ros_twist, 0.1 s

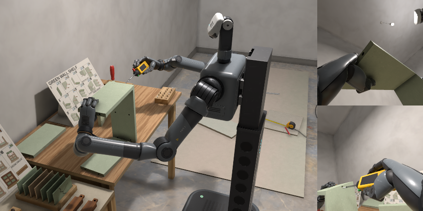R 527 -83 333, 16 96 -24, 78 2 62, 36, tips 17 23 123, 26 74 125, 6 79 125, -15 73 121. L 548 355 331, 29 -96 -1, -1 1 -100, 11, tips 16 -32 123, 25 -59 124, 6 -60 124, -14 -60 121. Base. Camera -268 1525 1092, 35 -80 -48, -92 -39 -1

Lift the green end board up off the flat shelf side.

right_twist: {linear: {x: 0.006, y: 0.003, z: 0.001}, angular: {x: 0.00, y: 0.00, z: 0.00}}
right_gripper: {position: 0.022}
right_thumb: {thumb_x: 0.000, thumb_y: 0.000, thumb_z: 0.000}
right_index: {index_x: 0.000, index_y: 0.000, index_z: 0.000}
right_middle: {middle_x: 0.000, middle_y: 0.000, middle_z: 0.000}
right_ring: {ring_x: 0.000, ring_y: 0.000, ring_z: 0.000}
left_twist: {linear: {x: 0.000, y: 0.000, z: 0.000}, angular: {x: 0.00, y: 0.00, z: 0.00}}
left_gripper: {position: 0.000}
left_thumb: {thumb_x: 0.000, thumb_y: 0.000, thumb_z: 0.000}
left_index: {index_x: 0.000, index_y: 0.000, index_z: 0.000}
left_middle: {middle_x: 0.000, middle_y: 0.000, middle_z: 0.000}
left_ring: {ring_x: 0.000, ring_y: 0.000, ring_z: 0.000}
cmd_vel: {linear: {x: 0.000, y: 0.000}, angular: {z: 0.00}}
